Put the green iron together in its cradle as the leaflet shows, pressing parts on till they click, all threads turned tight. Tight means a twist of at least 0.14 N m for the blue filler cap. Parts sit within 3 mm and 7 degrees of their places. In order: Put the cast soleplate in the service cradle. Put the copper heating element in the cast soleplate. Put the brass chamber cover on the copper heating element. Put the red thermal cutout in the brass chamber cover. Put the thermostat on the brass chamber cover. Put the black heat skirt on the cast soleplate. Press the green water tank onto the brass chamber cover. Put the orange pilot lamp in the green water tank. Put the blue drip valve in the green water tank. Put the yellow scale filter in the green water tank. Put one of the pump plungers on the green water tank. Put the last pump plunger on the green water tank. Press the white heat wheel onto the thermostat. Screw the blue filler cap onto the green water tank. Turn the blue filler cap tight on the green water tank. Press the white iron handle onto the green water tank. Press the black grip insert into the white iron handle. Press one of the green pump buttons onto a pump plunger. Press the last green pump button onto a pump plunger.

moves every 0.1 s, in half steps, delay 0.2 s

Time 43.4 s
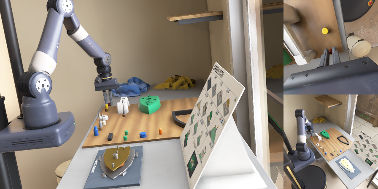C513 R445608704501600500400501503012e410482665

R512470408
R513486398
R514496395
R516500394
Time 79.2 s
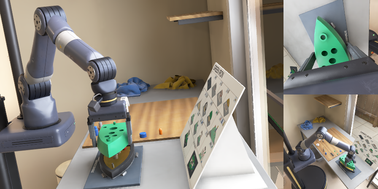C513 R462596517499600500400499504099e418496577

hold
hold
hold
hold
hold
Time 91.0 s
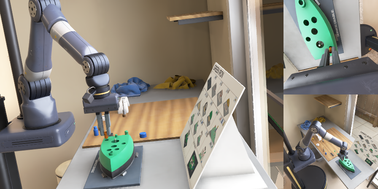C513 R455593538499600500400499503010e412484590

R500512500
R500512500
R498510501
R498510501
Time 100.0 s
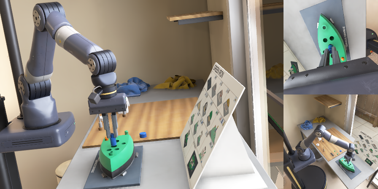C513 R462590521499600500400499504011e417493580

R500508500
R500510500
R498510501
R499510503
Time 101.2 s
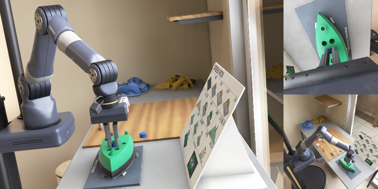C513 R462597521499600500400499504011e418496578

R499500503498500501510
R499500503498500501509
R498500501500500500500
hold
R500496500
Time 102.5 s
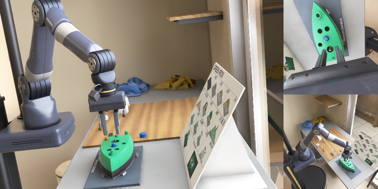C513 R461590532499600499400499504028e414487587

R486500605
R488498604
R489498606
R488500604
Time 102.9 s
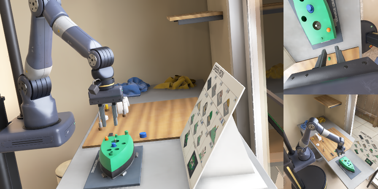C513 R459590552499600499400499503028e410479600

R487500602
R486498601
R487498602
R488500604
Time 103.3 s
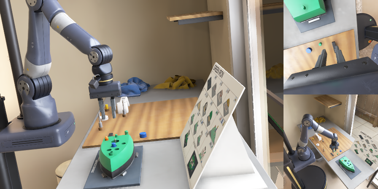C513 R455590579499600499400499503028e404474612

R488500604
R488500604
R488500601
R489498603
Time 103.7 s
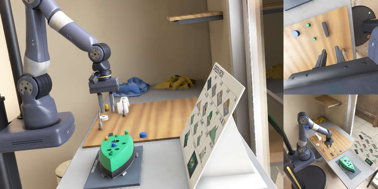C513 R453590602499600499400499503028e398471622

R489498603
R488500604
R488500604
R488498601
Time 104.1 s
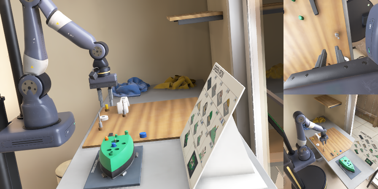C513 R450590624500600499400500503028e393469628

R489498603
R490500605
R490500605
R489500603
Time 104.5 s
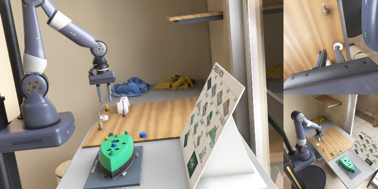C513 R447590647500600499400500503028e392469633

R489506603
R489518603
R490538596
R492552583
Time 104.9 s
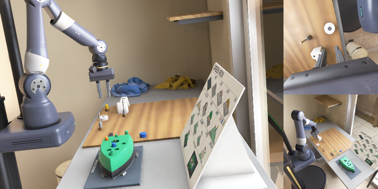C513 R444591670500600499400500503028e395470640

R496544556
R498528530
R501512511
hold
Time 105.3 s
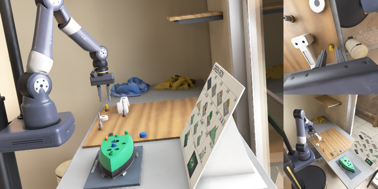C513 R442600687500600499400500503028e404475653

R502500499
hold
hold
R499498498
R500498496
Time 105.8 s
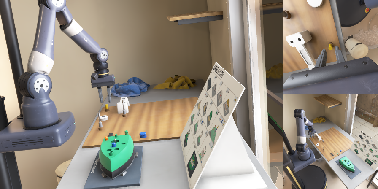C513 R443601689500600500400500503028e405476654

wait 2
R499500498
R499506498
R499512498501500497500
R499516498
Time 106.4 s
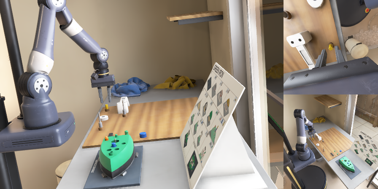C513 R443602689500600500400500503028e405476654

R499518498
R499516498
R499512498
R499506498
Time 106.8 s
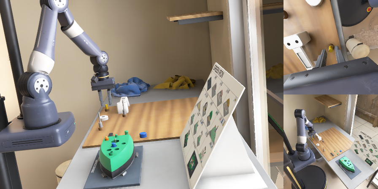C513 R443605689501600500400501503028e407477656

R499502498
R499502498
R499500498500500500472
hold
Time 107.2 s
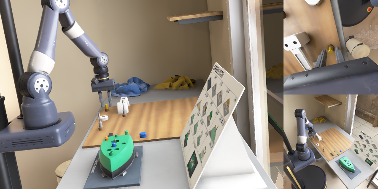C513 R443607689501600500400501503028e408478657

hold
hold
hold
hold
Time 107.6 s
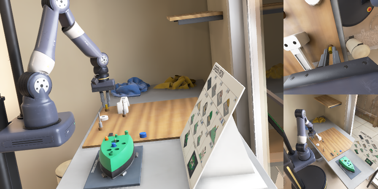C513 R442607689501600500400501503012e408478657

R499492498
R499478498
R501456488
R504432473
R508424451
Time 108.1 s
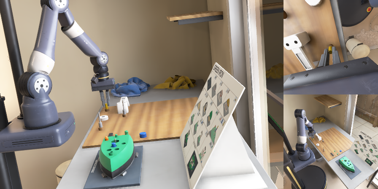C513 R442605689501600500400501503012e407477656

R511430426
R513450409
R515476401
R517494396
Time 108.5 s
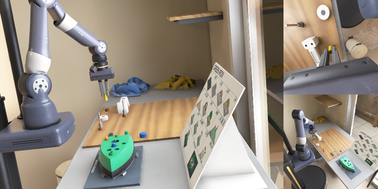C513 R444590678501600500400501503012e396471643

R519500395
R517500396
R518500393498500501500
R518502393
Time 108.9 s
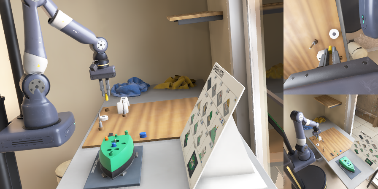C513 R448587656501600501400501503012e391469634

R519502395
R517500396
R518500393
R518502393
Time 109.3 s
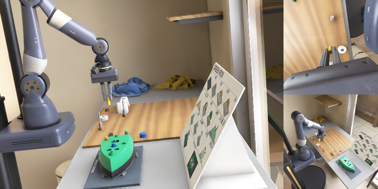C513 R451587634500600501400500504012e392469630

R519502395
R519502395
R519502395
R518502393
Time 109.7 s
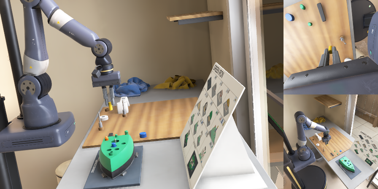C513 R455587611500600501400500504012e396470625

R518500393
R519500395
R519502395
R518502393
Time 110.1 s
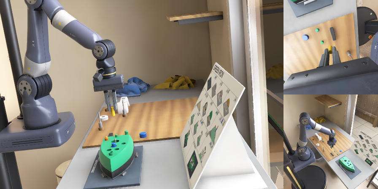C513 R459587588500600500400500504012e403472616

R515500397
R517500396
R517500396
R517500396
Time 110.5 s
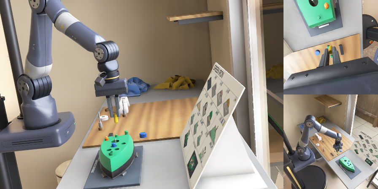C513 R463587565499600500400499504012e410477605

R516500398
R516502403
R515504408
R511510426
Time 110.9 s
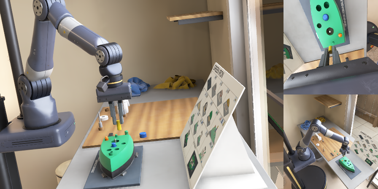C513 R467587542499600500400499504012e416485592

R506518456
R503516480
R501508493
hold
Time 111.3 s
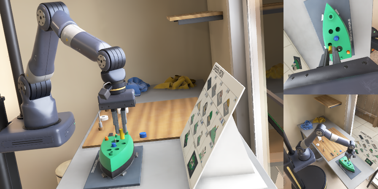C513 R470589526499600500400499504012e420493582

hold
hold
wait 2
R498498505
hold
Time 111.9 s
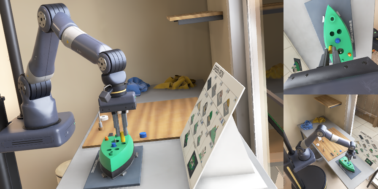C513 R470590525499600500400499504012e420494581

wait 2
R498500501
R498504501
R500508500
R500510500
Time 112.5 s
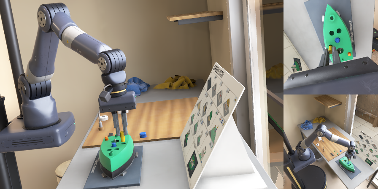C513 R470590525499600500400499504012e420494582

R498510501
R498510501
R498510501
R498510501
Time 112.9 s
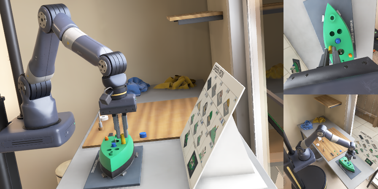C513 R470593525499600500400499504012e421495581

R498510501
R498510501
R498510501
R498508501
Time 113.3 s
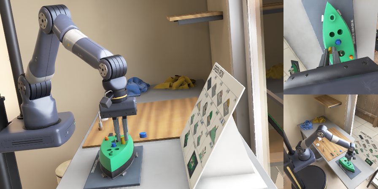C513 R470595525499600500400499504012e421496580

R499506503
hold
hold
R500502500500500500510
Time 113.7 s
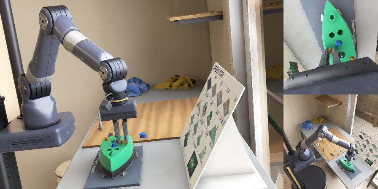C513 R470597525499600500400499504012e422496580

R500502500500500500509
hold
hold
R499492503
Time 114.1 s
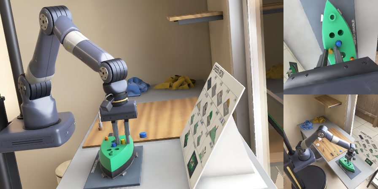C513 R470597525499600500400499504021e422497580

R499480503
R497470511
R490464528
R483468552
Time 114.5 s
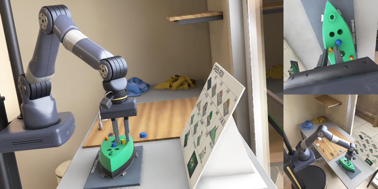C513 R470595525499600500400499504021e421496580

R474482575
R471494590
R469498596
R469498598
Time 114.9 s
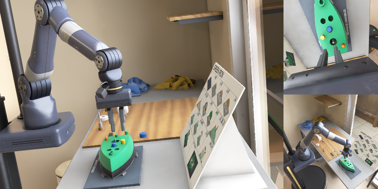C513 R465590538499600499400499504021e417488588

R469500598
R471500595
R471498595502500499500
R469498596
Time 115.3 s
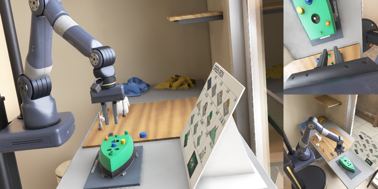C513 R459590559500600499400500504021e410479601

R469500596
R469500596
R469498596
R469498594
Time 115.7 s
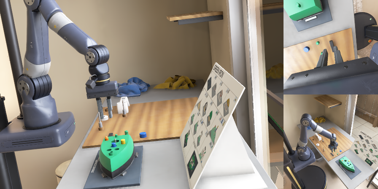C513 R452590581500600499400500503021e403473612

R469500596
R470500593
R473500585
R477500571
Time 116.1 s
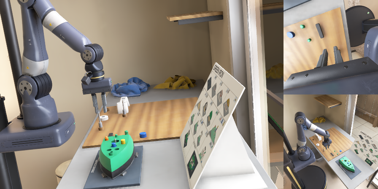C513 R446590602500600499400500503021e394470622

R486502546
R495502521
R499502507
hold
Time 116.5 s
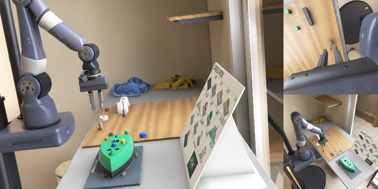C513 R441590614500600499400501503021e387469627

hold
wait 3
R501500497
hold
hold
